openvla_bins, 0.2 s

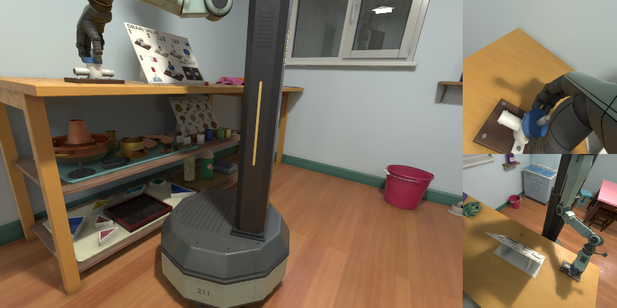R -492 -342 801, -5 95 31, -75 -24 61, 49, tips 13 21 148, 35 87 150, 10 92 150, -14 52 67. Base. Camera 836, 5 -95 -31

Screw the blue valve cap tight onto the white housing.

128 128 128 127 130 129 110 128 127 128 128 129 128 127 129 128 128 128 128 128 128 128
